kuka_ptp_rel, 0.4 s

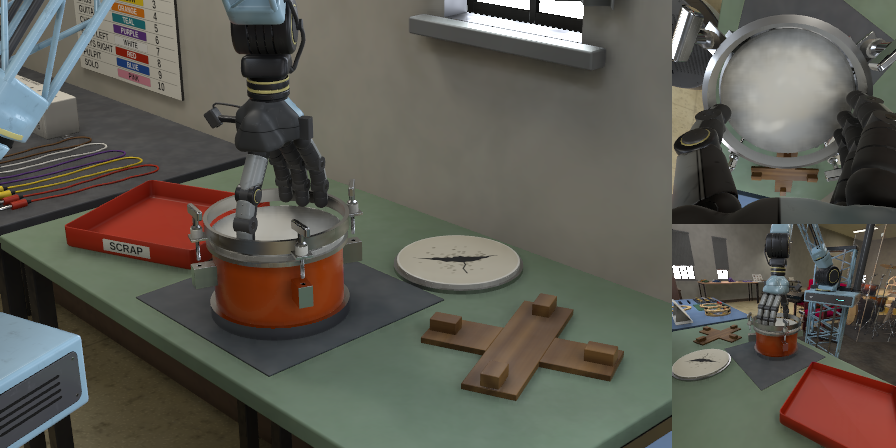R joints 29 36 38 107 -29 47 19, 695 -2 960, 1 0 -100, 100 10 1, 149, tips 0 -86 176, 30 90 176, 0 86 178, -30 89 176. Torso joints 496. Camera -557 -877 1555, 79 49 -37, 52 -86 -3

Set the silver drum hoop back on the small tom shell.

PTP_REL {A1 -0.52, A2 0.71, A3 -0.70, A4 0.05, A5 -0.43, A6 -0.76, A7 0.27}
GRIP(152.3)
SET_thumb({thumb_x 0.0, thumb_y 13.4, thumb_z 9.3})
SET_index({index_x 0.0, index_y -11.2, index_z 6.6})
SET_middle({middle_x 0.0, middle_y -2.2, middle_z 0.7})
SET_ring({ring_x 0.0, ring_y -10.7, ring_z 6.1})
